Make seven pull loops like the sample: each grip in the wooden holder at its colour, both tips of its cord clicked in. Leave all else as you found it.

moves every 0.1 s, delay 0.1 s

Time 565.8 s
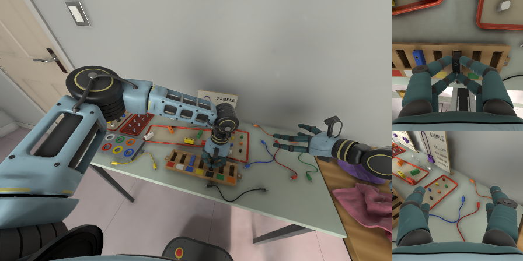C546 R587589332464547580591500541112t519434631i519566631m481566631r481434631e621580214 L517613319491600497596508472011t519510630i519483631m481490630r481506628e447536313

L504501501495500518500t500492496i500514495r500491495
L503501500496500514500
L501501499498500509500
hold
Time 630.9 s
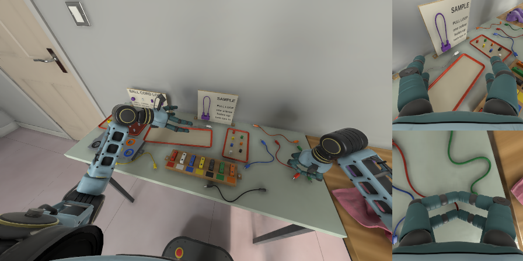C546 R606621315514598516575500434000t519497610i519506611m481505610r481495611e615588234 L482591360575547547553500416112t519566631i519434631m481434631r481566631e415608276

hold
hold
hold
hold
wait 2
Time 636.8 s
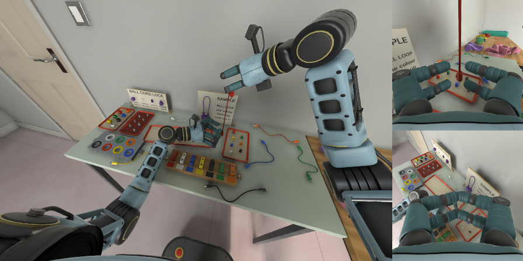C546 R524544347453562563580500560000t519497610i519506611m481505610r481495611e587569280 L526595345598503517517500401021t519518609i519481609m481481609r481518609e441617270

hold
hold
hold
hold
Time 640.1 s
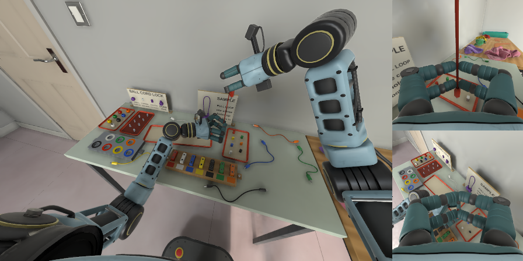C546 R524544347453562563580500560000t519497610i519506611m481505610r481495611e587569280 L531590345598503517517500401001t519508610i519491610m481491609r481509609e444616273

Lt500499499i500501499m500503500r500497500
Lt500493494i500510492m500509493r500491493
Lt500488489i500518485m500516486r500484486
Lt500485485i500522478m500521478r500479478
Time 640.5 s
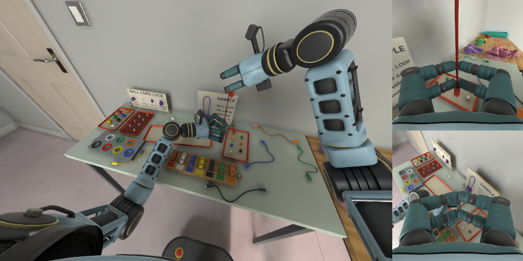C546 R524544347453562563580500560000t519497610i519506611m481505610r481495611e587569280 L531590345598503517517500401000t519507611i519491610m481492611r481508611e444616273

R502507496501498501500 L496500499500500501500t500485486i500522479r500480479
R505515493503497503500 L491500499500499502500t500486488i500520482m500519482r500481482
R509528488504494505500 L484500498499499504500t500489491i500517487m500513490r500487490
R512538485506493507500 L479500498499499505500t500491493i500513491m500509493r500491493
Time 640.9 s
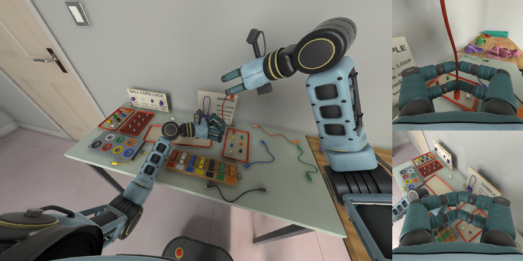C545 R526547347450560563579501562000t519497610i519506611m481505610r481495611e589571279 L530590346598505518518500402000t519506610i519491610m481495608r481505608e444616273

R512545483507491508500 L477500497499499505500t500492494i500512492m500508494r500492494
R510547482508491508500 L478500497499499506500
R507547483508491508500 L481500496499498506500
R505548484508492508500 L483501496499498506500
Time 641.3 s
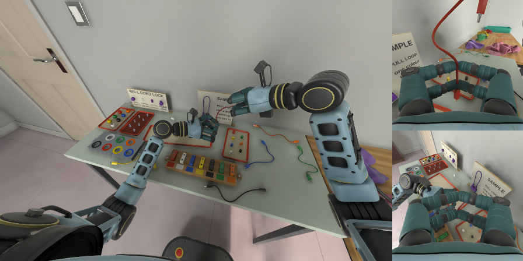C546 R529561341440550562573502569000t519497610i519506611m481505610r481495611e594587267 L522590345598511519519500402000t519507610i519491610m481494608r481505608e438616272

R502548485508492509500 L486500495499498506500
R500548485509492509500 L489500494499498506500
R497548486509493509500 L492500493499498506500
R494547487509493509500 L495500493499498506500
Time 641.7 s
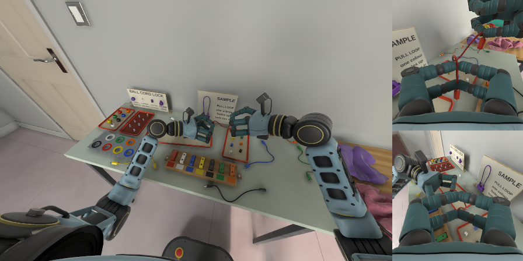C546 R529576336430537560566502575000t519497610i519506611m481505610r481495611e596600251 L518590343596518521522500402000t519507610i519491610m481494608r481505608e433616272

R494541489508494507500 L497500493499499505500
R494533492507496506500 L499500494499499504500
R496521494
R497511497502499502500
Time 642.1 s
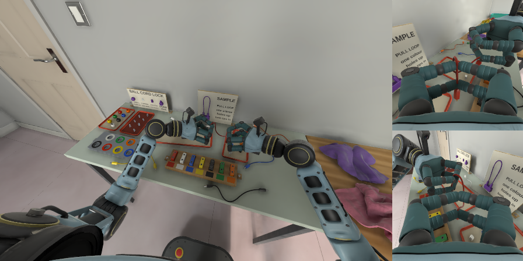C546 R527589333423526559561500579000t519497610i519506611m481505610r481495611e595608238 L517590342595524522523500403000t519507610i519491610m481494608r481505608e431615272

hold
hold
R500501499
hold
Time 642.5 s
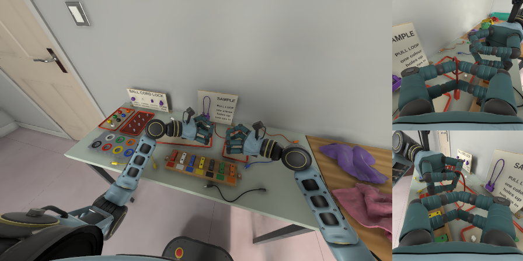C546 R527590333423524559560500580000t519497610i519506611m481505610r481495611e594609236 L517590341594524523523500403000t519507610i519491610m481494608r481505608e431615272

hold
hold
B499503500
B494513500
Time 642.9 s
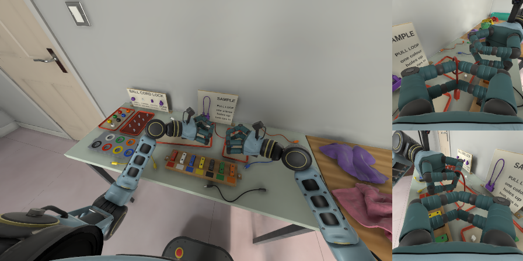C546 R527590333423524559560500580000t519497610i519506611m481505610r481495611e594609236 L517590341594524523523500403000t519507610i519491610m481494608r481505608e431615272

B488527500
L496500498 B483541500
L495500498 B479550501
B478553501
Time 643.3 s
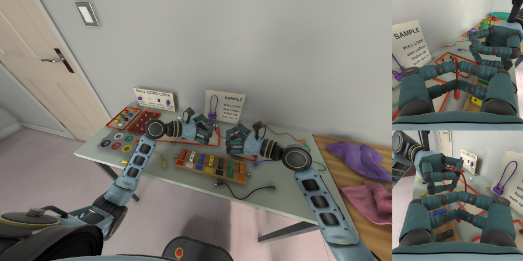C545 R529590335423524558560500580000t519497610i519506611m481505610r481495611e599609238 L519590343594524523523500403000t519507610i519491610m481494608r481505608e436615275

B480549500
B484540500
B488527500
B495512500
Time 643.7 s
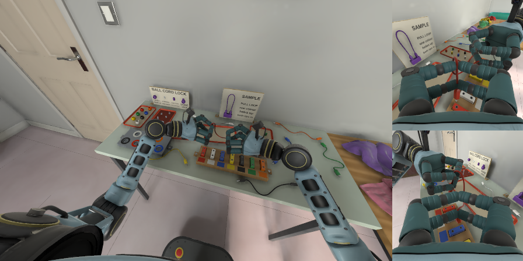C545 R524591333423525559561500579000t519497610i519506611m481505610r481495611e593609235 L514591342595524522522500403000t519507610i519491610m481494608r481505608e430616273

hold
hold
hold
hold
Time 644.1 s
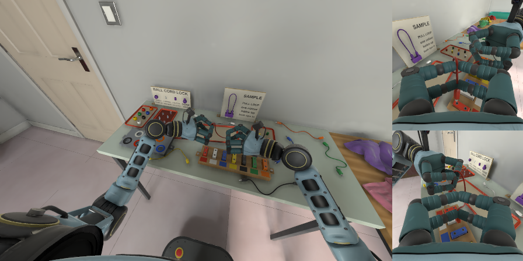C545 R526591333423524559561500579000t519497610i519506611m481505610r481495611e591609235 L515591342595524522522500403000t519507610i519491610m481494608r481505608e429616273

hold
hold
hold
hold
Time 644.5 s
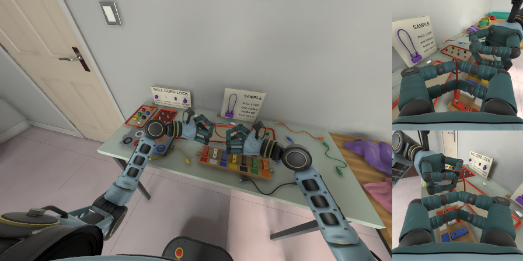C545 R526591333423524559561500579000t519497610i519506611m481505610r481495611e592609235 L515591342595524522522500403000t519507610i519491610m481494608r481505608e429616273

R499507499500499500500 L500509499
R499513499 L500518499
R499520499 L500528499
R500522499500499500500 L500531499
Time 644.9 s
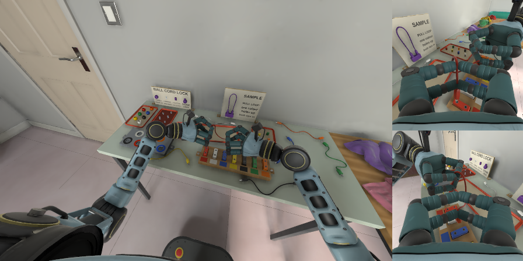C545 R525593333423524559560500580000t519497610i519506611m481505610r481495611e591610235 L516594342595524522522500403000t519507610i519491610m481494608r481505608e429616272

R500521499 L500529499
R500517499 L500523499
R500510499 L499515499
R500506499
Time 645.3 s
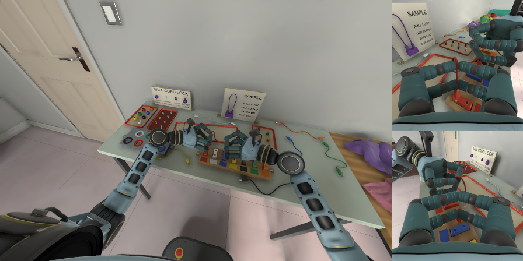C545 R525599333422524558560500580000t519497610i519506611m481505610r481495611e590611233 L516603342595524522522500403000t519507610i519491610m481494608r481505608e429617268

hold
hold
L500500499
hold
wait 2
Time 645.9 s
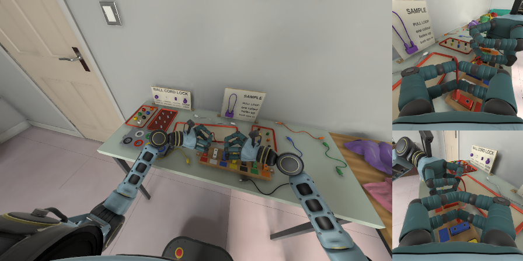C545 R526600333422524558560500580000t519497610i519506611m481505610r481495611e590611232 L515604342595524522522500403000t519507610i519491610m481494608r481505608e429618267

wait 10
L504502500
L508503501
L510503501
L509502501
L506502500
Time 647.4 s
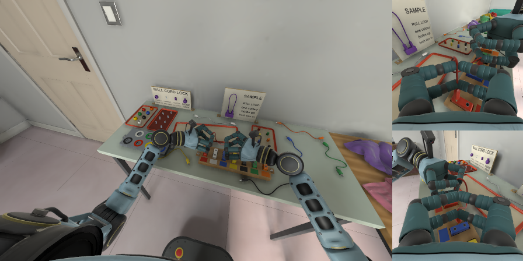C545 R526600333422524558560500580000t519497610i519506611m481505610r481495611e590611232 L517604342595524522522500403000t519507610i519491610m481494608r481505608e430618268

hold
hold
hold
hold
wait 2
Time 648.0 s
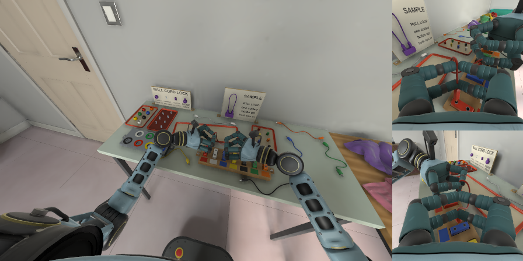C545 R526600333422524558560500580000t519497610i519506611m481505610r481495611e590611232 L519604342595524522522500403000t519507610i519491610m481494608r481505608e431618268

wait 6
L499501499
L498502500
L498503500
L500505500
L501506499
L502506499
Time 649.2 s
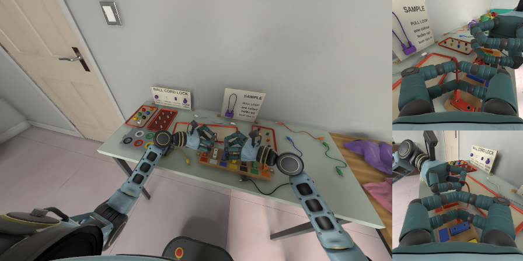C545 R526600333422524558560500580000t519497610i519506611m481505610r481495611e590611232 L519605342595524522522500403000t519507610i519491610m481494608r481505608e431618268

L501506499
L501506500
L500505500
L499504499
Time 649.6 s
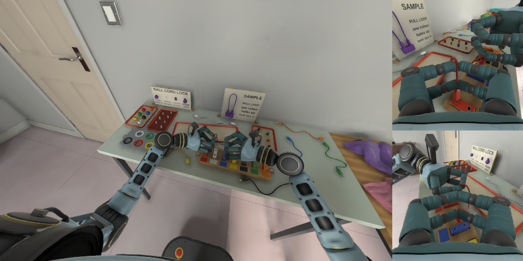C545 R526600333422524558560500580000t519497610i519506611m481505610r481495611e590611232 L519607342595524522522500403000t519507610i519491610m481494609r481505608e431618268

L497503499m500509493
L494502498t500491493i500513490m500510492r500490492
L493501499t500489492i500515489m500512491r500488491
L492501498t500488491i500517487m500513489r500487489
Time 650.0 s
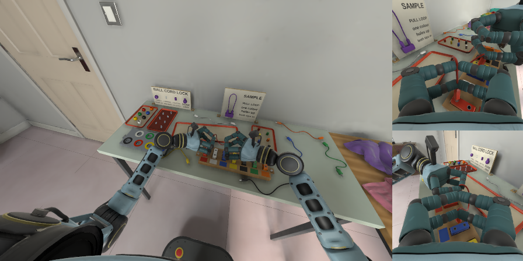C545 R525600333422524558560500580000t519497610i519506611m481505610r481495611e590611232 L518607342595524522522500403000t519507610i519491610m481494609r481505608e430618268

Lt500487489i500518484m500515486r500485486
L496502499t500486488i500520482m500516485r500484485
Lt500485487i500521480m500518483r500483483
hold
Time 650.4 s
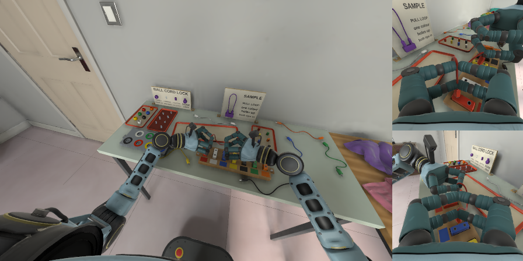C545 R526600333422524558560500580000t519497610i519506611m481505610r481495611e590611232 L517607342594524522523500403000t519507610i519491610m481495608r481505608e429618267

hold
hold
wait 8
L499502498
L498503498
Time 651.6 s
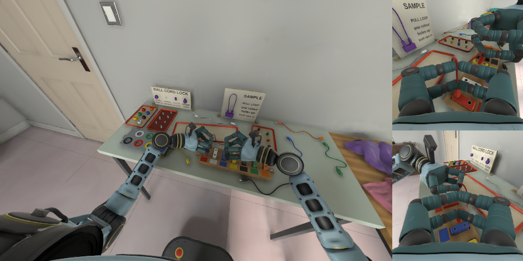C545 R526600333422524558560500580000t519497610i519506611m481505610r481495611e590611232 L517607342595524522522500403000t519507610i519491610m481495608r481505608e429618267

L498506498
L498509499
L499511499
L499512499
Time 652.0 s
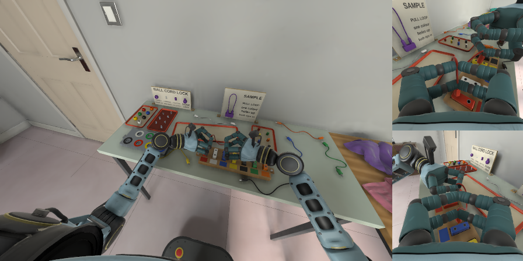C545 R526600333422524558560500580000t519497610i519506611m481505610r481495611e590611232 L516608342595524522522500403000t519507610i519491610m481495608r481505608e429618267

L499511500
L499509500
hold
L500509499
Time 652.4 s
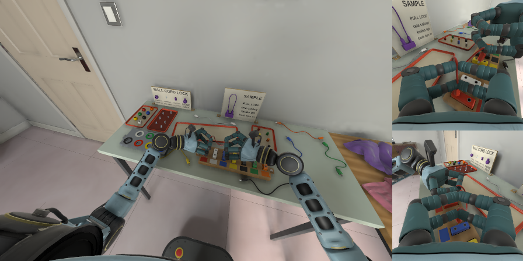C546 R530603332422524557559500581000t519497610i519506611m481505610r481495611e596614232 L521612341594524523524500403000t519507610i519491610m481495608r481505608e434621264

hold
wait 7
L499505499m500517483
L499502499t500490490i500516485m500512488r500488488
L500500499t500501496i500503494m500499496r500501496
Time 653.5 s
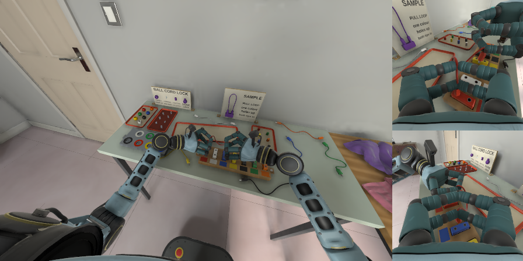C545 R526600333422524558560500580000t519497610i519506611m481505610r481495611e590611233 L516609342594525522522501403000t519507610i519491610m481495608r481505608e429618267

L500499499t500510499i500492499m500489500r500512500
Lt500512500i500489500m500487501r500514501
L499498499t500512501i500488502m500488501r500514502
L498496495t500505501i500494501m500494501r500506502
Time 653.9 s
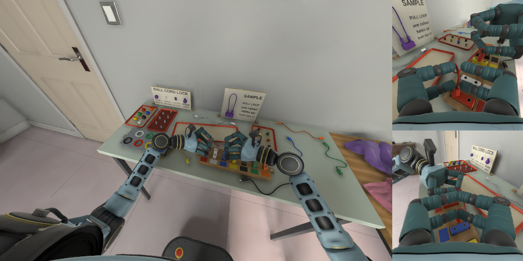C545 R525600333422524558560500580000t519497610i519506611m481505610r481495611e590611232 L516609342594525522522500403011t519514608i519487608m481487608r481513608e429618266

L497494489
L495491481t500499500
R498500500 L492488477t500499500i500501500m500501500r500499500
R492494507501499500500 L485482479499498502500
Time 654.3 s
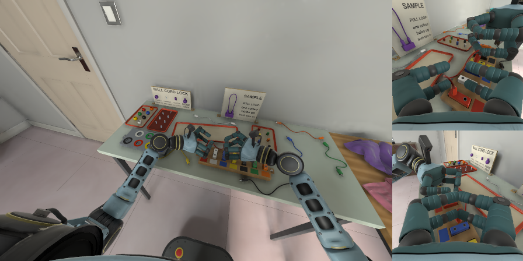C545 R526600333422524558560500580000t519497610i519506611m481505610r481495611e590611232 L515607339594524522523500403022t519519609i519481609m481481609r481519609e427618264

R484488516501498500500 L477477488498495504500
R474480526500497500500 L466477504497492506500
R465476533500497500500 L457481519496489507500e484493508
R456477533500496499500 L451486528496487507500e484492512
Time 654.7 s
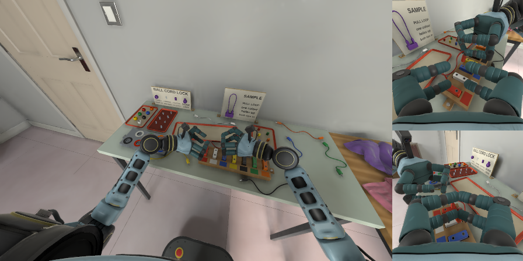C545 R521597338421524557558500581000t519497610i519506611m481505610r481495611e588611239 L509600335592528526527499404021t519519609i519482609m481482609r481519609e422618262

R449482529500496499500 L448490532496486507500e484491512
R444493518500496500500 L447492533496486507500e483490513
R443503507500496500500 L447492534497486507500
R452513494500495500500 L447492534497485507500
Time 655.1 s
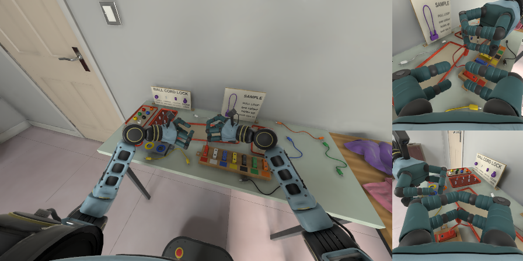C545 R506590348419525553554500584000t519497610i519506611m481505610r481495611e579608254 L492596345585537537541497409021t519519609i519482609m481482609r481519609e417615265

R467519484500495500500 L447492534498484506500
R492521478500495500500 L447492533499484505500
R513520475 L448493532499484505500
R527518476501497500500 L455494528500486504500
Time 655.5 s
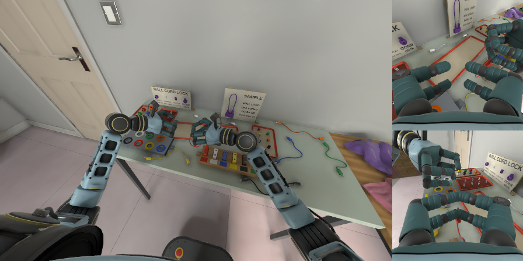C545 R493596345416525548550500587000t519497610i519506611m481505610r481495611e573610256 L474595358575544550556498417021t519519609i519482609m481482609r481519609e411612270

R531518478501497500500 L465496521500489503500
R524517484 L479497513
R516515490
R507510495
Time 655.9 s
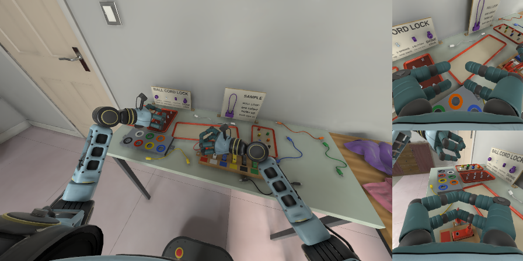C545 R502601338415524546547499588000t519497610i519506611m481505610r481495611e580611246 L462592366566547558566500425021t519519609i519482609m481482609r481519609e409608272

R503506498 L499501499500499500500
hold
hold
hold
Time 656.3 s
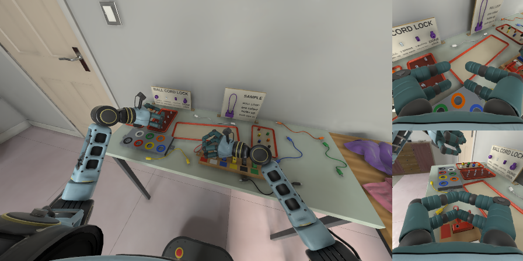C545 R504603337414524545547499588000t519497610i519506611m481505610r481495611e581612245 L461592366566547559567500426021t519519609i519482609m481482609r481519609e408608272

hold
hold
hold
L501501499
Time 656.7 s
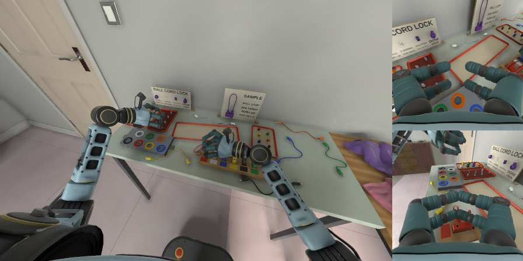C545 R504604337414524545547499588000t519497610i519506611m481505610r481495611e581612245 L461592366565547559567500426021t519519609i519482609m481482609r481519609e408608272

hold
hold
hold
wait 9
R502503495
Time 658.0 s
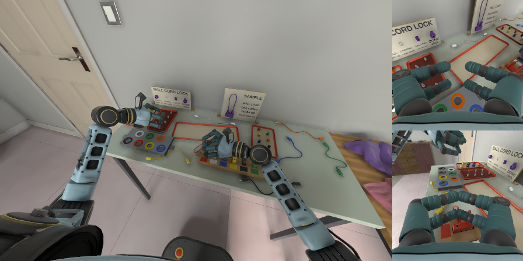C545 R504604337414524545547499588000t519497610i519506611m481505610r481495611e581612245 L461592366565547559567500426021t519519609i519482609m481482609r481519609e409608272

R503504493
R503506493
R501505496
R499506499
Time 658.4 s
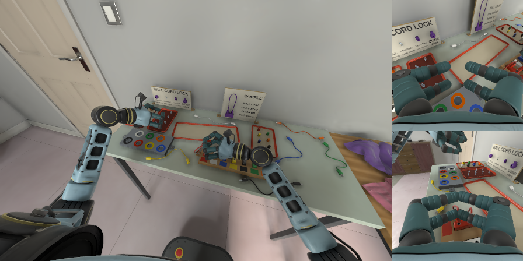C545 R505604335414524545547500588000t519497610i519506611m481505610r481495611e582612243 L461592366565547559567500426021t519519609i519482609m481482609r481519609e409608272

R498506500
R498506500
R499506500
R500506499
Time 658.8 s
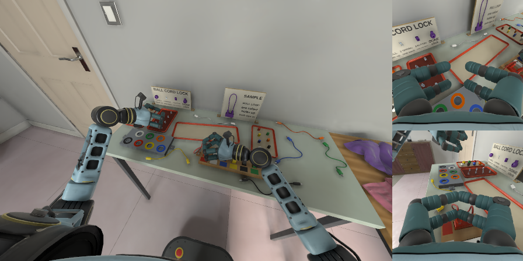C545 R504606335414524545547499588000t519497610i519506611m481505610r481495611e581613243 L461592366565547559567500426021t519519609i519482609m481482609r481519609e409608272

R500506499
hold
hold
hold
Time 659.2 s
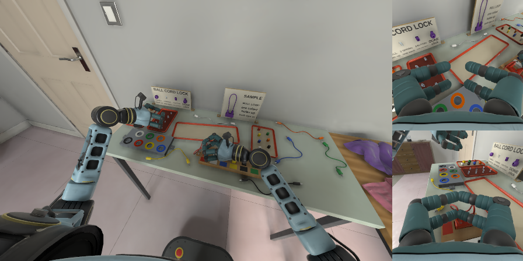C545 R504607335414524545547499588000t519497610i519506611m481505610r481495610e581613242 L461592366565547559567500426021t519519609i519482609m481482609r481519609e409608272

hold
hold
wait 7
R501502503
R502502506
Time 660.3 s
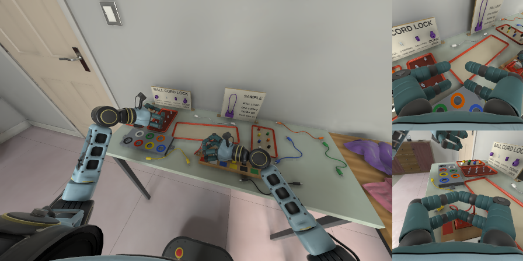C545 R504607335414524545547500588000t519497610i519506611m481505610r481495610e581613242 L461592366565547559567500426021t519519609i519482609m481482609r481519609e409608272

R502502506
R501503504
R500506501
R500509500
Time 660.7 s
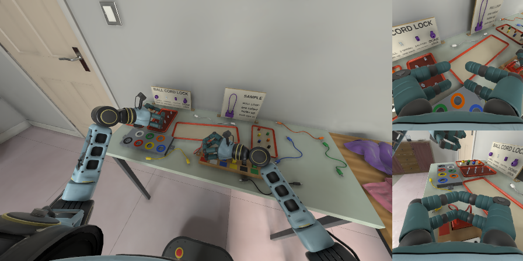C545 R505607337414524545547499588000t519497610i519506611m481505610r481495610e581612244 L461592366565547559567500426021t519519609i519482609m481482609r481519609e409608272

R500512499
R501513499
R501512499
R500510500
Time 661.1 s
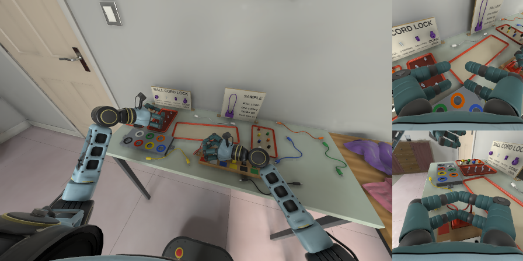C545 R505609337414524546547499588000t519497610i519506611m481505610r481495610e580613243 L461592366565547559567500426021t519519609i519482609m481482609r481519609e409608272

R500510500
hold
hold
hold
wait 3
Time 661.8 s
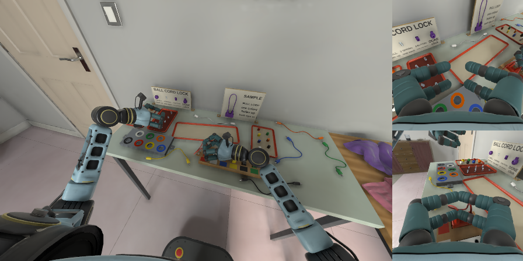C545 R506611340414525545546499589000t519497610i519506611m481505610r481495610e583614246 L462593368565547560568500427021t519519609i519482609m481482609r481519609e410610274

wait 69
R500505500 L504502499500502504500t500496500i500503500m500503500r500496500
R500502500t500510489i500483482m500486485r500515484 L508503497499504507500t500498499i500503499m500503499r500497498
R500500500t500498495i500497492m500498494r500502493 L513504494499508512500t500494496i500509495m500509495r500491494
R500499500t500490498i500510497m500511499r500489498 L517505491498511515500t500498499i500503499m500503499r500497498
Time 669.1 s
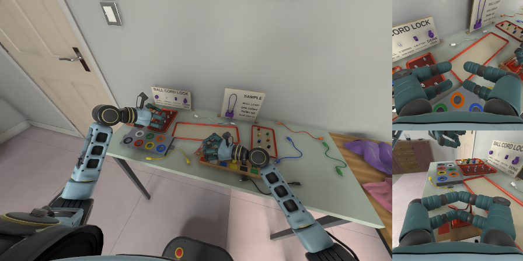C545 R505609337414525545547499588000t519496610i519506611m481505609r481495610e581613244 L462592366565550558565503424016t519516608i519484608m481484608r481516608e408608273

R500498499t500486500i500513499m500514500r500487500 L520505488498513517500t500495498i500506497m500506497r500493497
R500498498m500514501r500486501 L521505487497514518500t500500502i500500502m500500502r500500502
R498497494m500507501r500492501 L520505487497515517500t500501502i500497503m500498503r500503503
R497495488r500497500 L519506487497516517500
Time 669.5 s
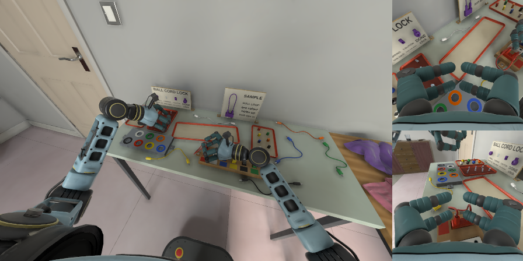C545 R505608337414525545547499588018t519483609i519517609m481518609r481482609e581613243 L469594361561563547552512416008t519513607i519489607m481489607r481511606e406603279

R495491480r500501500 L519506486497517516500r500503502
R495486474m500499500 L519506486497517515500
R504480471500502501500 L519505485496518514500m500499500
R517476471500504501500 L519505486496518514500
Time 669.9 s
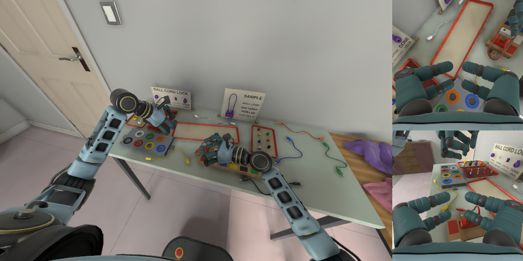C545 R503605331415524546547499588021t519482609i519519609m481519609r481481609e582613240 L475596357556575534533517407013t519514609i519485609m481486609r481515609e407598286

R536477475501507501500 L519505485495519513500
R550481479501509501500 L519505485495519512500
R559486482502510502500 L519504485495520511500
R563489483502511503500 L518504485495520511500e515486520
